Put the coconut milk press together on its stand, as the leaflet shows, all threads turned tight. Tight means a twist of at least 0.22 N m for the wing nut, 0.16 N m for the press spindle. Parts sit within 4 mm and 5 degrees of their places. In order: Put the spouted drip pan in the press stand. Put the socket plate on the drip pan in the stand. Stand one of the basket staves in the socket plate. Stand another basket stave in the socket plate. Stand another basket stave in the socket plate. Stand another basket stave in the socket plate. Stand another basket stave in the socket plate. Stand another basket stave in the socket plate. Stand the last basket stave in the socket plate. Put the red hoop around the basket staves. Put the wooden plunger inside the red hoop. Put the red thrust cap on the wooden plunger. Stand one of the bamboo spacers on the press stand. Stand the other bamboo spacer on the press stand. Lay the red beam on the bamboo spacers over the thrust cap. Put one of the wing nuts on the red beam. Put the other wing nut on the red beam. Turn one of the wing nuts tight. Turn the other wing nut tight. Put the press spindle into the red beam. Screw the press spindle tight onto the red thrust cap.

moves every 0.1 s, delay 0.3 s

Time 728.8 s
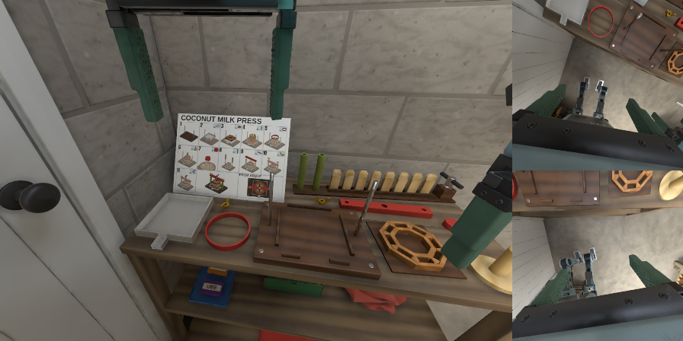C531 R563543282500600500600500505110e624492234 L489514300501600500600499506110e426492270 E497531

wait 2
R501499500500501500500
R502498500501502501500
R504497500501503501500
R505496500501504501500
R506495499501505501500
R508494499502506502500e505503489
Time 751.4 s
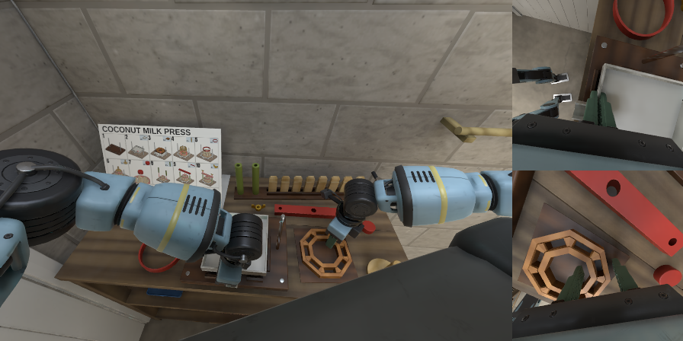C545 R562650324501600501572499570052e624558296 L477642297469595503507499600004e428550288 E484545

R500504500 L500502501502500499500
L501502501
L500503500502500500500
L500504500
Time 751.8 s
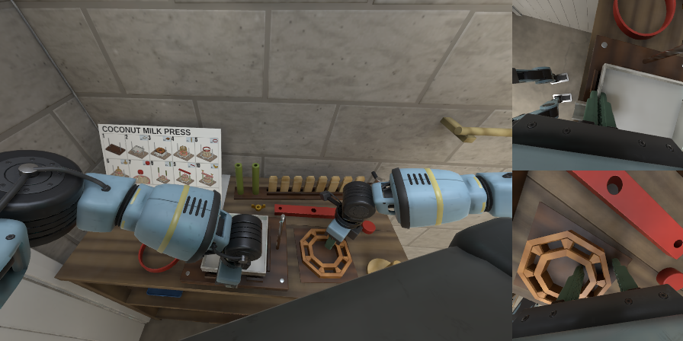C545 R562652324501600501572499570052e623559297 L477643297469595503506499600004e428551288 E484545

L500504500
L500503501
L500504501
L500505501
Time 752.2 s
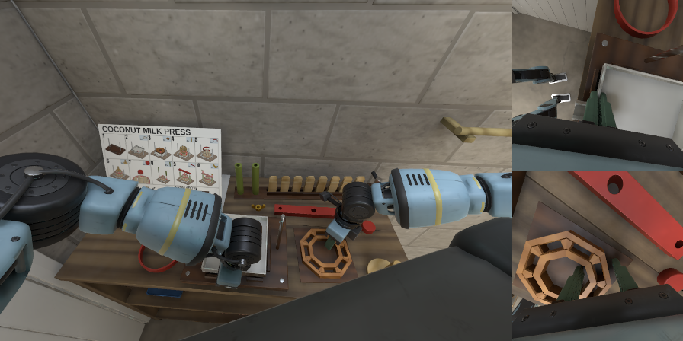C545 R562652324501600501572499570052e623559297 L477645297469595504506497600004e428552288 E484545

L500504501
L500499501500500500500
hold
hold
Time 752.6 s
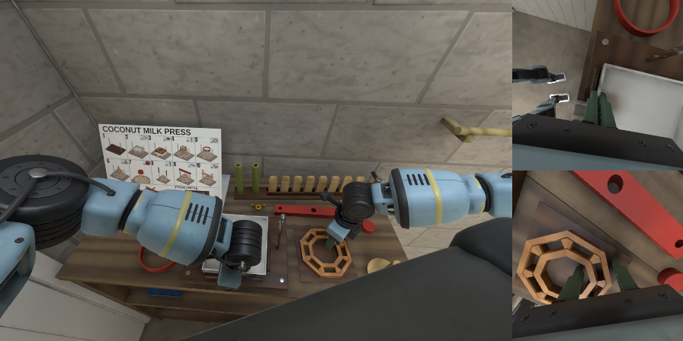C545 R562652325501600501572499570052e623559297 L477646297469595505507496600004e429552289 E484545

hold
hold
hold
L500498501499499500500
L500496501
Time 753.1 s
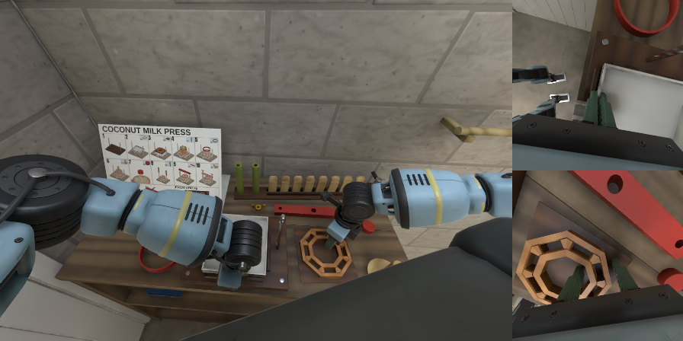C545 R562652324501600501572499570052e623559297 L477645297469595505507496600004e429552288 E484545

hold
hold
hold
L500499502
L500499504
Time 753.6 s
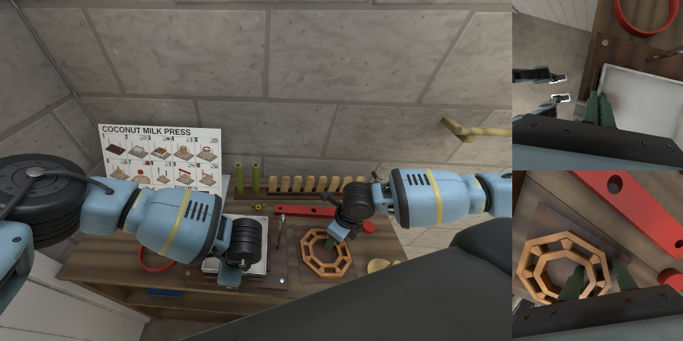C545 R562652324501600501572499570052e623559297 L477645297469595504506498600004e428552288 E484545

L501500505
L501502505
L500499500
L499498496500500500500
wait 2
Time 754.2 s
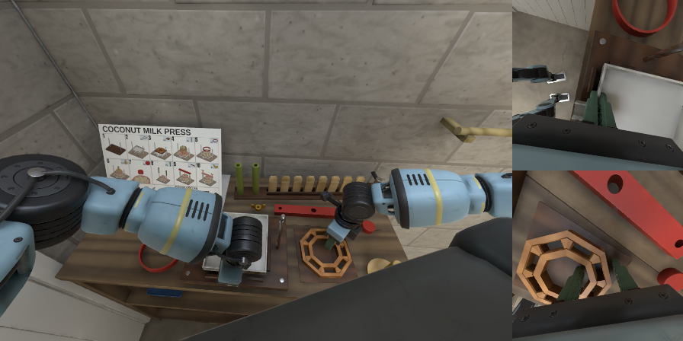C545 R562652324501600501572499570052e623559296 L477645297470595505506497600004e428552288 E484545

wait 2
L500498500
L500496500
L500496501
hold
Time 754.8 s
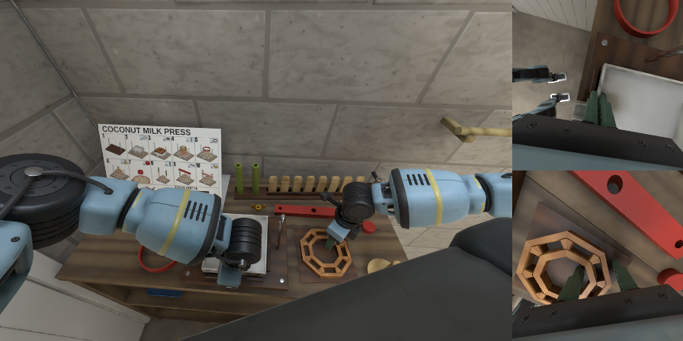C545 R562652324501600501572499570052e623559297 L477644297469595504506497600004e428552288 E484545

hold
hold
L502499502501500500500
L502500503
L502501503
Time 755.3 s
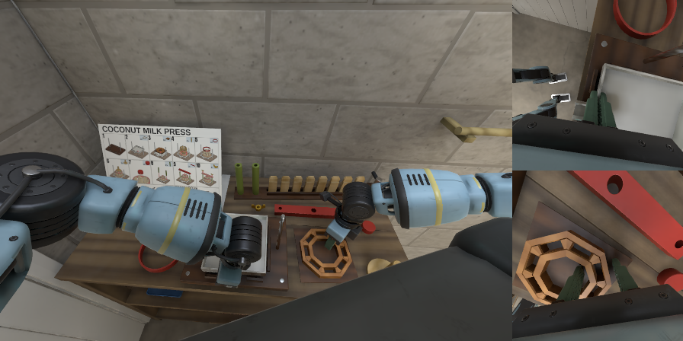C545 R562652324501600501572499570052e623559297 L477644297469595504506498600004e428551288 E484545

L501503501501500500500
L500504500501500501500
L500504500
L500505500
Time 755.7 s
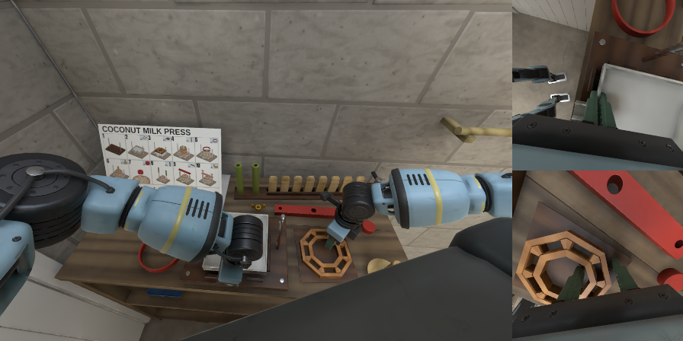C545 R562652324501600501572499570052e623559297 L477645298469595505506497600004e429552288 E484545

L500505500
L500499500501500500500
L500499500500500500500
L500499500
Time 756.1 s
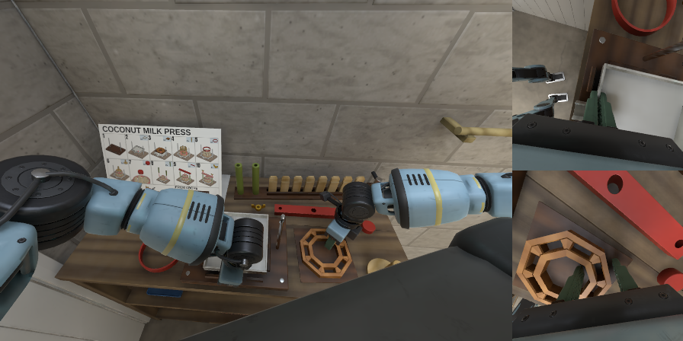C545 R562652324501600501572499570052e623559297 L477646298469595506506496600004e430553289 E484545

hold
hold
hold
L500497498498500501500
L499494497
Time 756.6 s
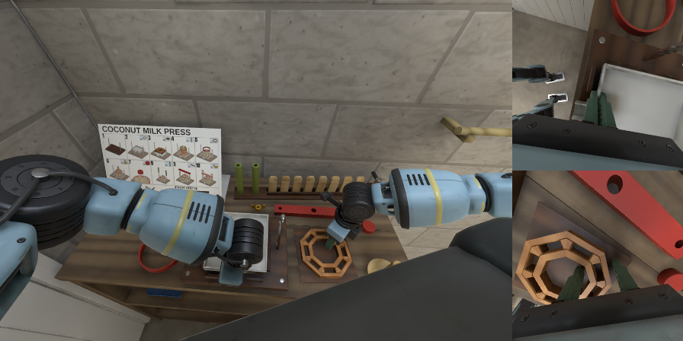C545 R562652324501600501572499570052e623559297 L477645298469595506506495600004e429552288 E484545

L499493496497500501500
L499494495497500501500
L500497496
hold
hold
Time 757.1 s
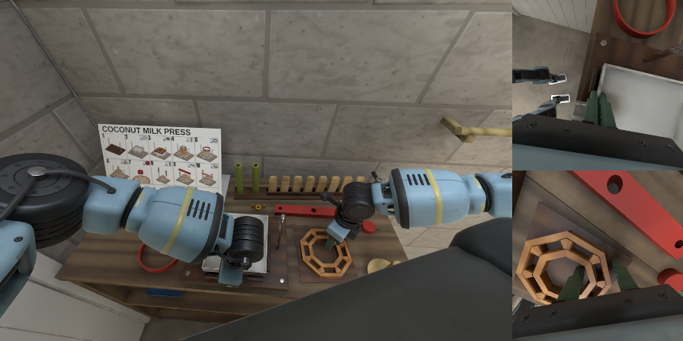C545 R562652324501600501572499570052e623559297 L477643297468595502506500600004e429552288 E484545

hold
R500500500500500500460 L500500501
R500500500500500500460 L500502501502500499500
R500501500500500500460 L500503501503500499500
R500501500500500500466 L501503500
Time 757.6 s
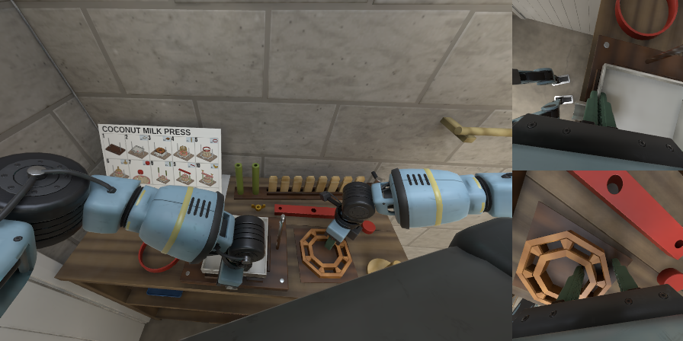C545 R562652324501600501572499570048e623559297 L477643296467594501506501600004e429552288 E484545

L501504500502501500500
L500504501
L500503500
hold
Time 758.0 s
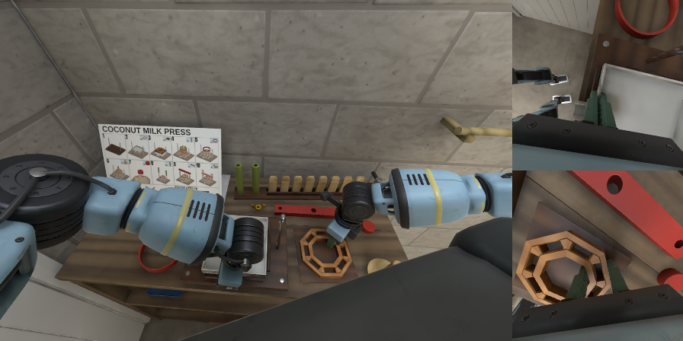C545 R562652324501600501572499570034e623559297 L477645296468595503506499600004e430553289 E484545

hold
hold
L500501500500500501514
hold
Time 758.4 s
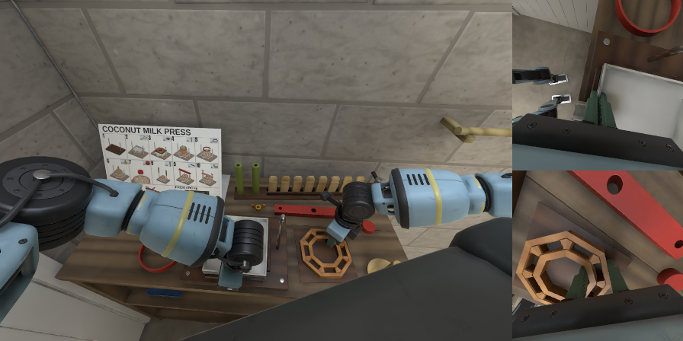C545 R562652324501600501572499570034e623559297 L477646296468595503507499600004e429553288 E484545

L500501501501500501500
L500500501
R500496500 L500496500
R500489500 L500489500
R500476500 L499482501
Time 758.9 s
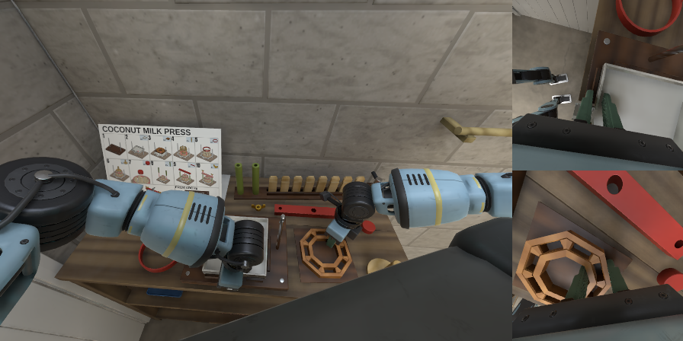C545 R562652324501600501572499570034e623559297 L477646296468595503507499600018e430553288 E484545

R499462500 L499476500
R499450500 L494469501499500499500
R499442501 L486459503499500498500
R499438501 L474458507499500497500
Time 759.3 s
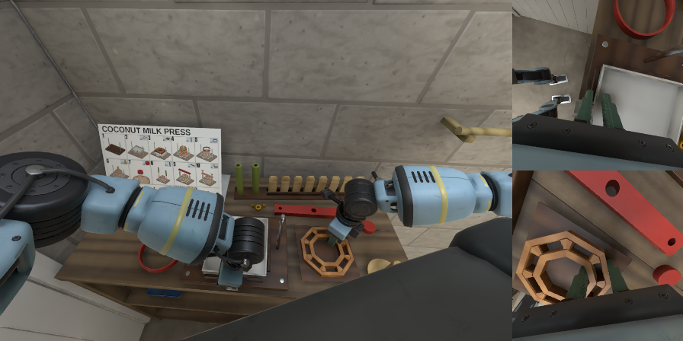C545 R562645324501600501572498570034e626556294 L477640296467594504507498600018e428549288 E484545

R498438500e505481494 L461466510499500495500
R493439501e501481500 L452477512498500493500
R484440502e494483509 L446485513498500492500
R470452502499501500500e480485524 L445491513499500492500
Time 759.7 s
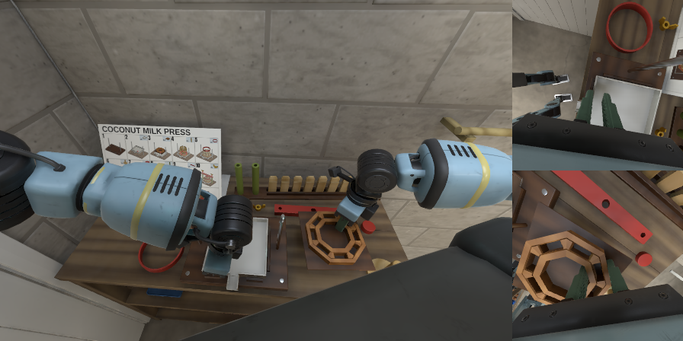C545 R562620324501600501572499570034e630548290 L468624299471596503507499600018e413537284 E484545

R455466503499502500500e468486536 L445491513499500493500
R444480504500502500500e457487542 L445491513498500493500
R438490505 L444491514499500492500
R437495504500501500500 L446492513499500492500
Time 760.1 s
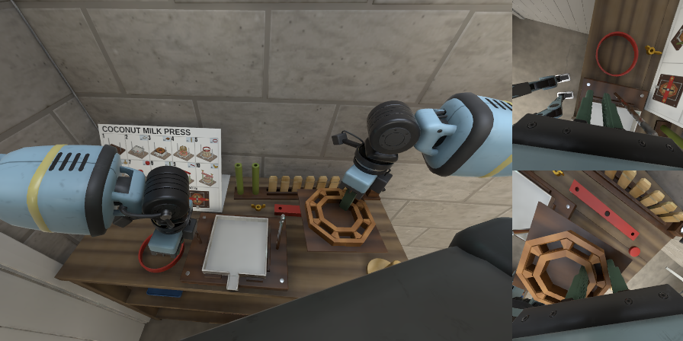C545 R552597325501600501572499569034e622542299 L445617304483598502507500600018e389534270 E484545

R438497503 L449492513499500493500
R438499504500502501500e442495527 L458496511499500494500
R439503504e442497521 L472505507
R447516504500501501500e449506516 L485508503500500499500
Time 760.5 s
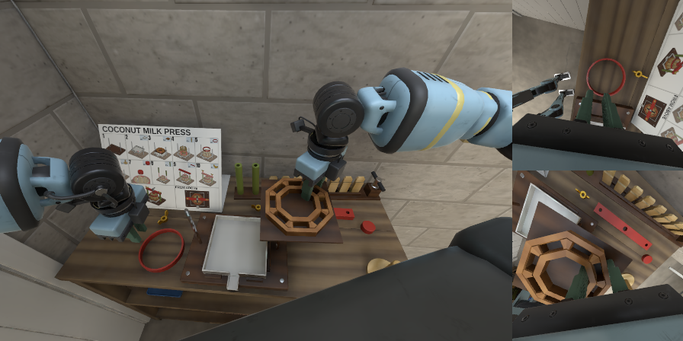C545 R526592326502600501574498567034e598539316 L421613310494600500507501600018e374535254 E484545

R459536503500501501500e460518511 Le499500499
R475553502e474527506 L500501500
R489558501e487530502
R498561500e495532499
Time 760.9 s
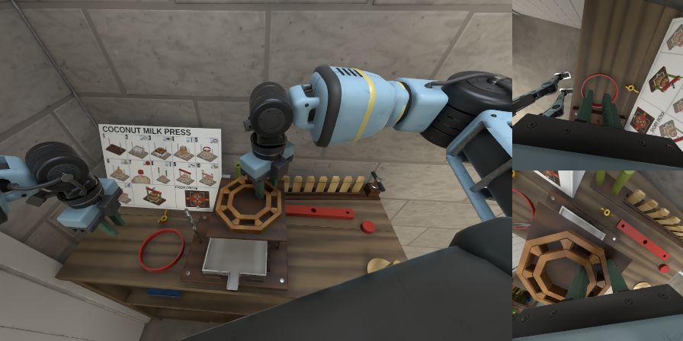C545 R499600327502600501576498565034e576541323 L410615312499600499507501600018e372536251 E484545

R501561500e497532498
R502551500e498527497
R502539499e499521498
R502522500e500512498
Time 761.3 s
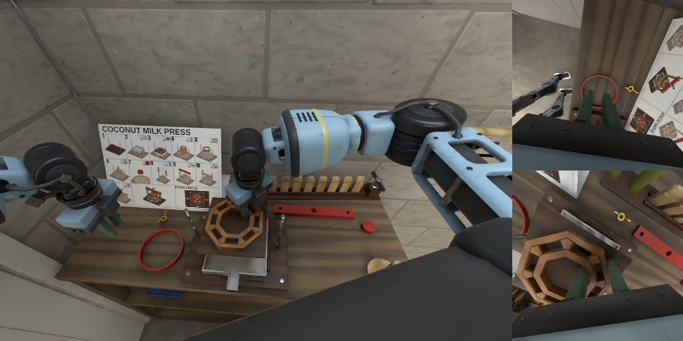C545 R495626328501600501576498565034e570554324 L410615312499600499507501600018e372536251 E484545

R501509499e501505499
Re501500500
hold
R501499500499500501500
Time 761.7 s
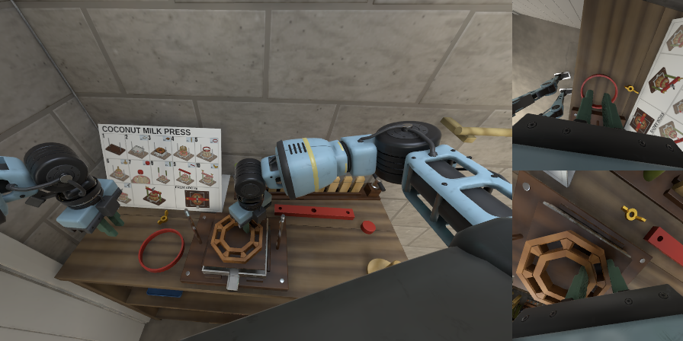C545 R496637328501600501576498565034e569560323 L410615312499600499507501600018e372536251 E484545

hold
L500500500
R499501499
R499502499
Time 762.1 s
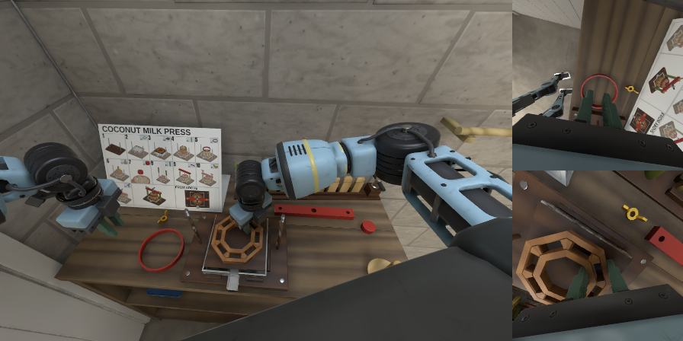C545 R496637328501600501576499565034e570560323 L410615312499600499507501600018e372536251 E484545

R499503498
R499504498
R499504498499501501500
R500504499
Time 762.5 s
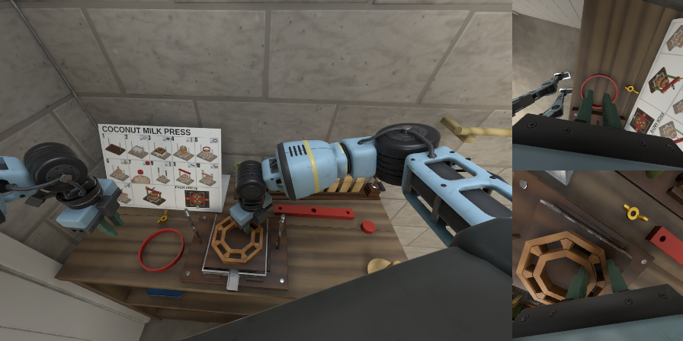C545 R496638327501600501576499565034e570561323 L410615312499600499507501600018e372536251 E484545

R500504500
R500504500
R500504500
R500504500
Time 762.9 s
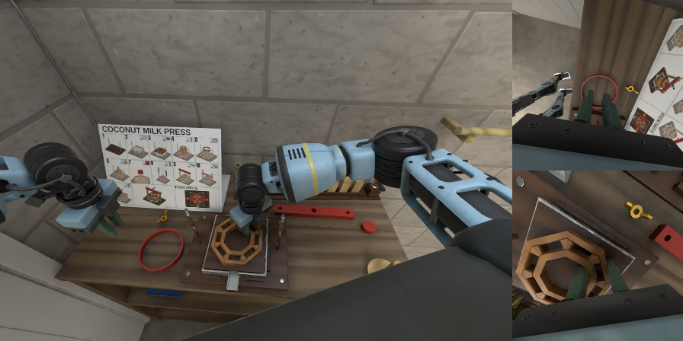C545 R495640327500600500576500565034e570562323 L410615312499600499507501600018e372536251 E484545

R500504500
R500504500
R500504500
R500504500
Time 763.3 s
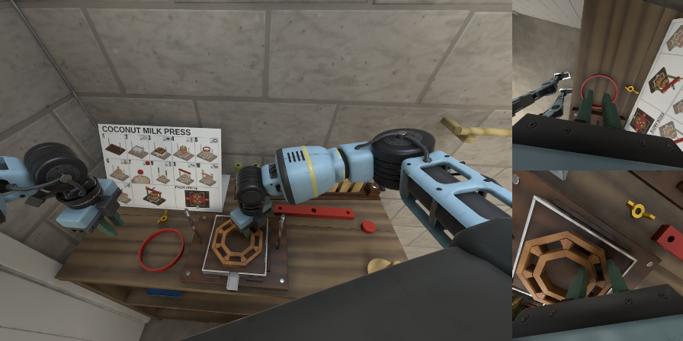C545 R495642327500600500576500565034e569564323 L410615312499600499507501600018e372536251 E484545

R500503500
hold
hold
R500502500500500500514
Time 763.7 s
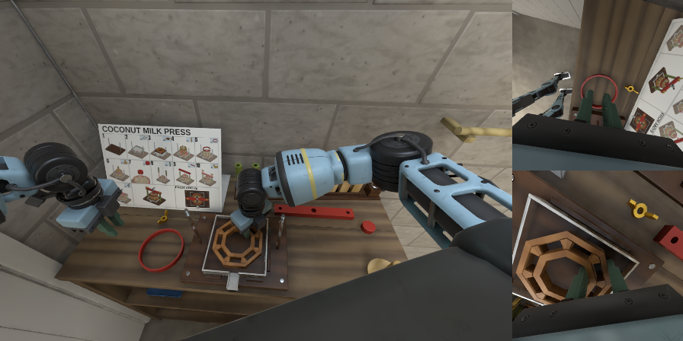C545 R495644327500600500576500565034e569565322 L410615312499600499507501600018e372536251 E484545

hold
hold
hold
R500497499
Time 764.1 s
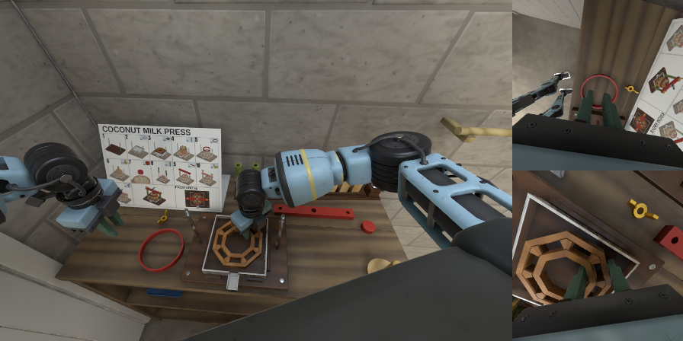C545 R495645327500600501576499565048e569565322 L410615312499600499507501600018e372536251 E484545

R500491499
R500485500
R500482501
R501477503500498500500e504485502
R503468507500496500500e506479503
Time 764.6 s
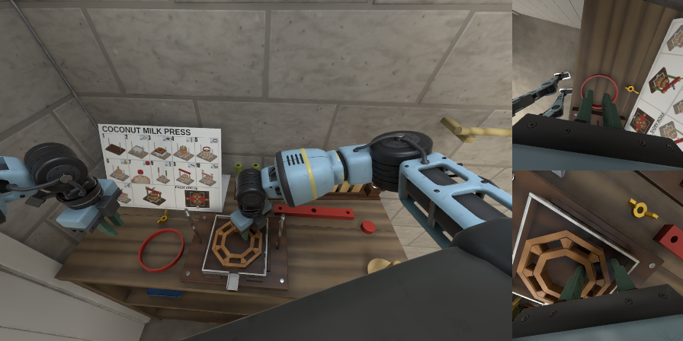C545 R495642327500600501576499565048e570563323 L410615312499600499507501600018e372536251 E484545

R507465518500491500500e510478502
R513472533500483500500e512483500
R518481546500477500478e512487499
R521491552500474500500
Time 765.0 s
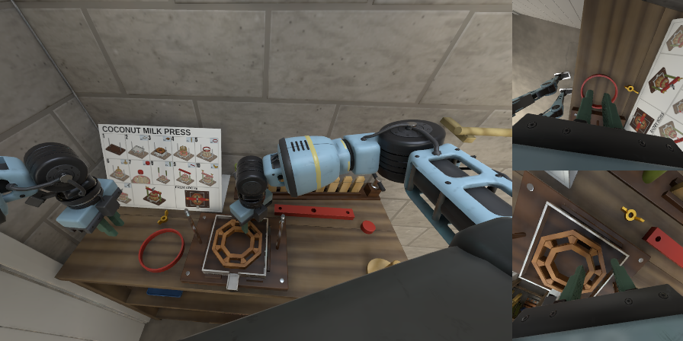C545 R496630329500600501573499568048e572555324 L410615312499600499507501600018e372536251 E484545

R522498553500473499500
R522498554500472499500
R520499553501472500500
R519501549501474500500
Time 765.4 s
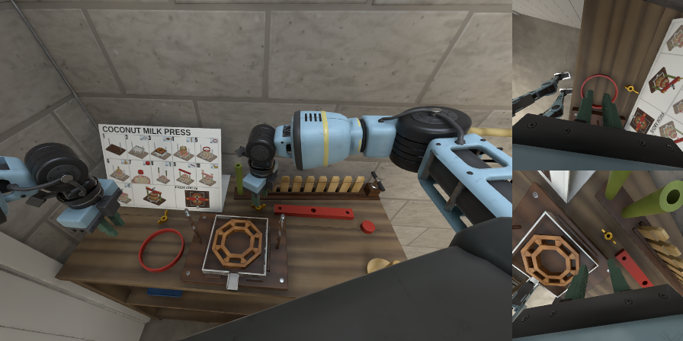C545 R506624352500600500541500591026e576552323 L410615312499600499507501600018e372536251 E484545

R516507538501480499500
R508514521501488500500
R502515507501495500500
hold
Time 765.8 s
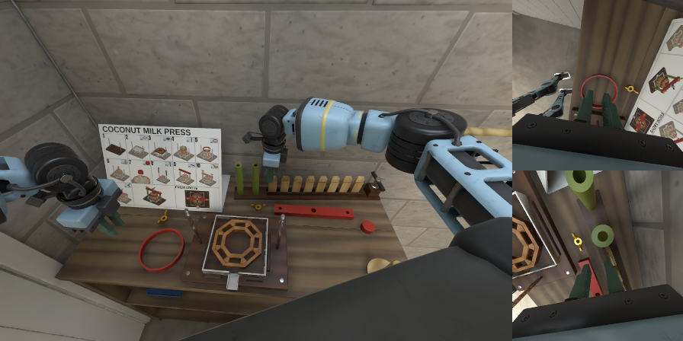C545 R513624371500600499508501600026e572554324 L410615312499600499507501600018e372536251 E484545

R500501501
hold
hold
R499506498e498499501
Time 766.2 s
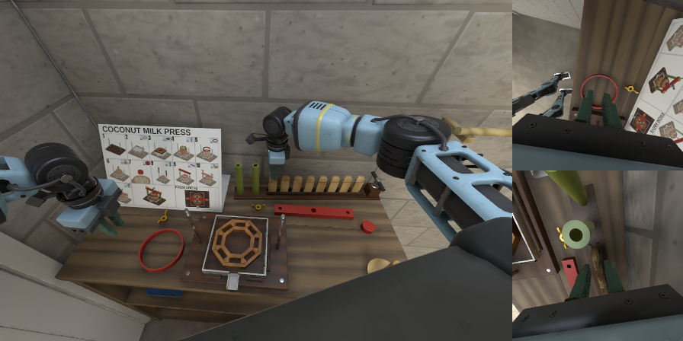C545 R514628374500600500501500600026e571556324 L410615312499600499507501600018e372536251 E484545

R498512497499499500500
R498515498
R499514499
R500509499
